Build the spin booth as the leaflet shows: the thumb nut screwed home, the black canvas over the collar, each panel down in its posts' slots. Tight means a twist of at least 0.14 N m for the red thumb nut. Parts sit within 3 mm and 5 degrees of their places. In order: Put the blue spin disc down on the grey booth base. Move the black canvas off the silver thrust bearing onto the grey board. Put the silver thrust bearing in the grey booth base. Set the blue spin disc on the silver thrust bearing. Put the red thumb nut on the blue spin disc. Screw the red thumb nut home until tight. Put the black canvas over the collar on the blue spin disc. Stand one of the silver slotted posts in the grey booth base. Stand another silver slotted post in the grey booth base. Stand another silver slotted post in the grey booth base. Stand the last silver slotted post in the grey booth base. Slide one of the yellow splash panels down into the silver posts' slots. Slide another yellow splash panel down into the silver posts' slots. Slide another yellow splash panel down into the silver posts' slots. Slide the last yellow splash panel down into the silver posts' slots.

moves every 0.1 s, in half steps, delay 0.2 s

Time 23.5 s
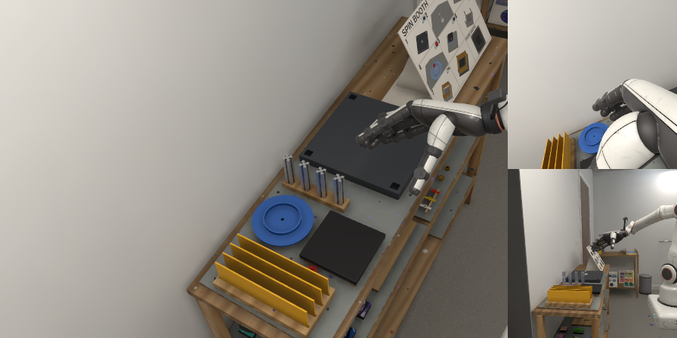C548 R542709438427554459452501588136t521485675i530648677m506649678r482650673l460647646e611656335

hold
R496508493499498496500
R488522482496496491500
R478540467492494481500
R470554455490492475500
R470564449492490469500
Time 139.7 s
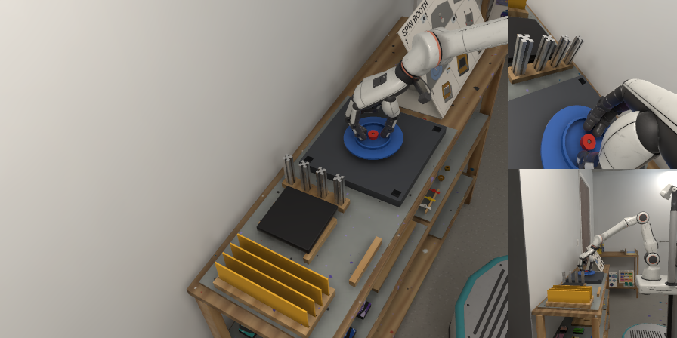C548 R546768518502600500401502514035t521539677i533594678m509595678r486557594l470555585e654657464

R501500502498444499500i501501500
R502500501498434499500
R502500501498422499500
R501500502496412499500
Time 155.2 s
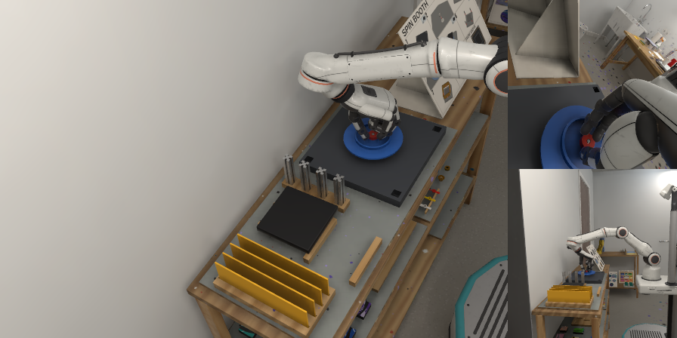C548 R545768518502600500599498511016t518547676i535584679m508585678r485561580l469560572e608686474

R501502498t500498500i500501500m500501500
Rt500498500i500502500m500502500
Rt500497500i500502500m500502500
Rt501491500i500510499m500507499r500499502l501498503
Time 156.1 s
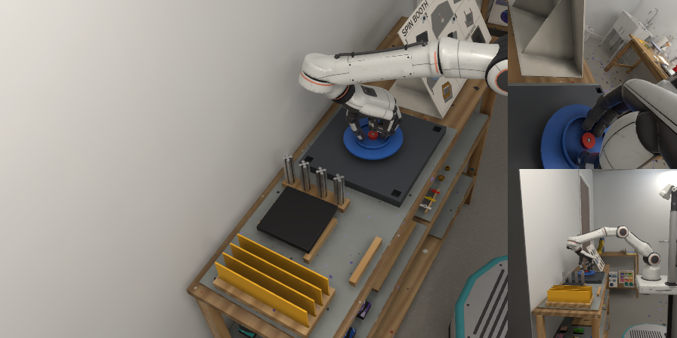C548 R545768518501600499597499523037t521537676i535596677m508596678r486557585l469557577e609684472

R503500495499396502500t499503500m500499500
R503500497501400502500i501498501
R505500495501402502500
R505500497499404502500i501497500
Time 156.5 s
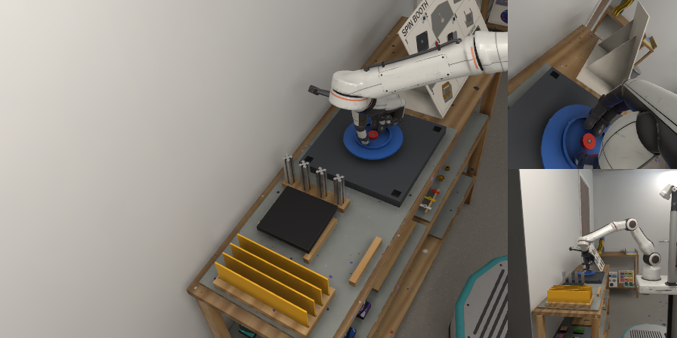C548 R545768518502600498553500585039t523536676i533598677m509595678r486557593l470556584e625669463

R506500500499408504500t500504500i500499500m500498500r500500499
R504500499499416504500t500511498i499496499m500495499r500500496l500501497
R505500497499424504500t501515497i499495499m499493498l501501496
R504500499499432504500t500511497m500496498r500500496
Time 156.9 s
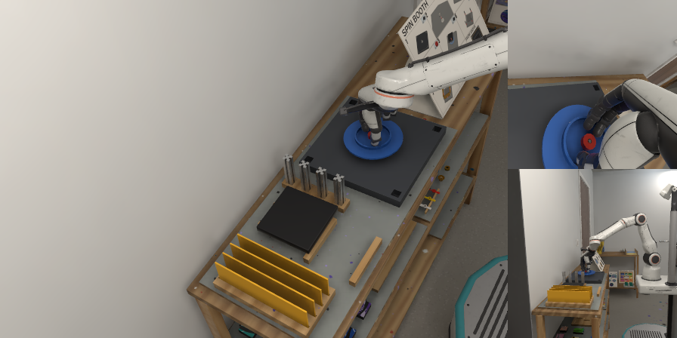C548 R545768518503600499483502599036t522538676i534596678m509594678r486557594l470555584e645659460

R506498502501448504500t500502500i500498500m500497500r500500496l501501496
R504498501501462504500t499498501i500501501r500500496
R504498501499466502500t498492502i501505501m500501501r500501496l500501497
R503498503499466502500m500502501r500502498
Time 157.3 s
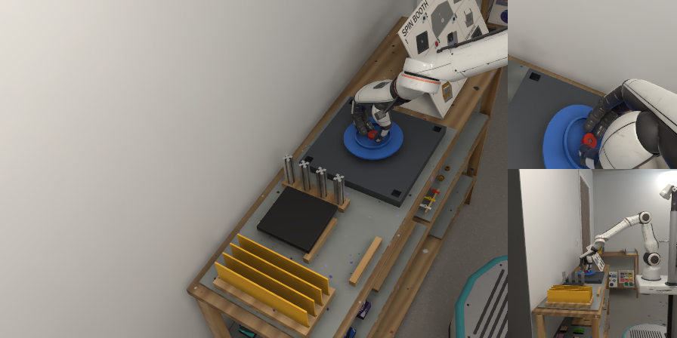C548 R546768517502600499438502579021t523548674i533591677m509590676r486557589l470557580e654657459

R502498501499466502500t499494501r500501502l500499502
R502498501498466501500t500497500i500500501m500504500r500500504l500498504
R503500503498468501500t500498500r500499505l501499504
R503500503499468502500t500498500m500503500l500500502
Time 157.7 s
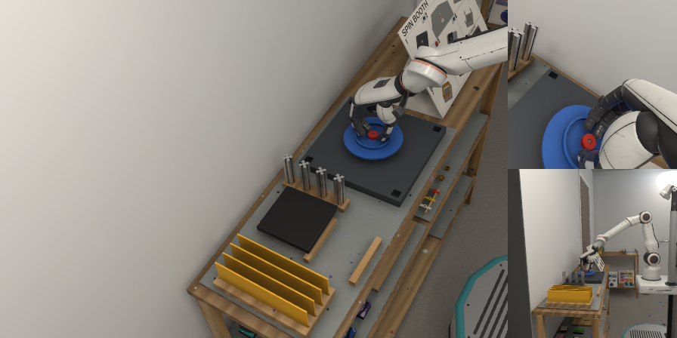C548 R546768517502600500420502560031t522541676i534595678m509591678r486558586l470557578e657656459

R502500501499468502500r500500503l500500503
R502500501498468501500r500500503
R502500501498468501500
R502500501498466499500l501500501
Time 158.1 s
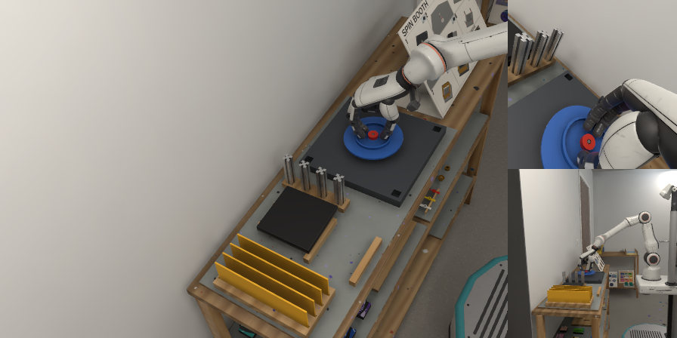C548 R546768518502600500408502538034t521539676i533594678m509594678r486557591l469556582e656657461

R502500501498462499500i501500499
R502500501498454501500
R501500502498448501500
R501498502498446501500
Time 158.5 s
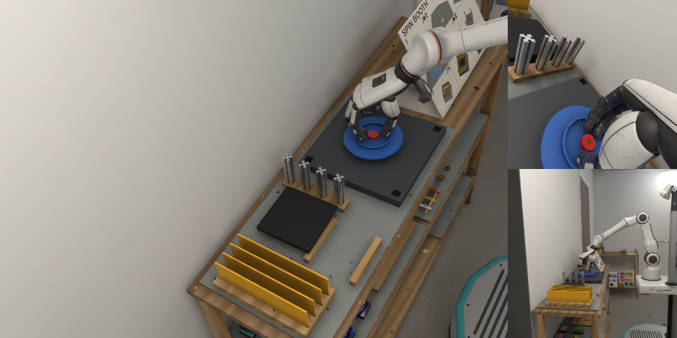C548 R546768518502600500401502512034t521538676i534594678m509595678r486557593l470556584e654658464

R501498502498438499500
R502500501498424499500
R502500501496414499500
R501500502496408499500
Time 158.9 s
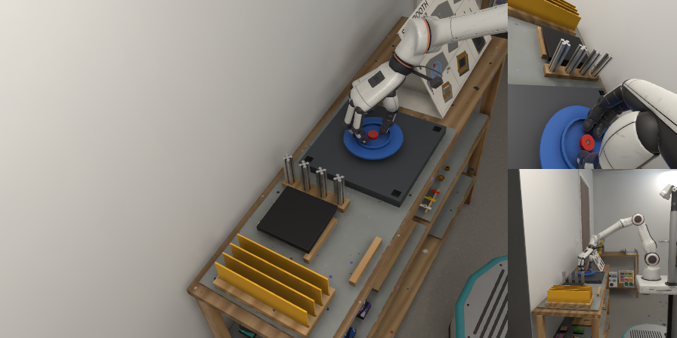C548 R546768518501600500405501470035t521538676i534594677m509595678r486557593l470556584e647661472

R501500502497402497500
R502500501497404495500
R502500501497406495500
R500500500497432495500
